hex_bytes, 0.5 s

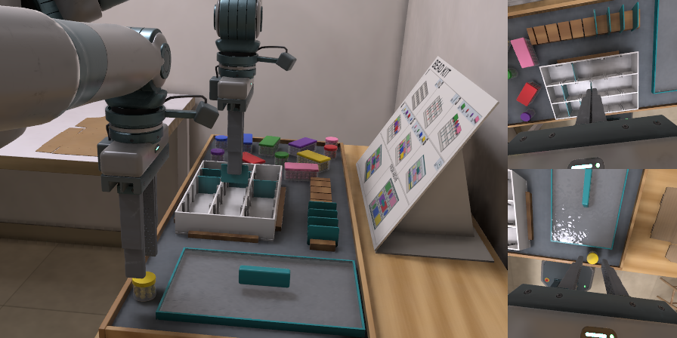R -133 371 645, 0 100 0, -10 0 -99, 45. L -21 350 942, 0 100 0, -10 0 -100, 1. Camera 1228, 1 35 94, 100 -4 0

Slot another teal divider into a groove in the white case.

7FF801800800800800A517FE7FE914800800800FF9
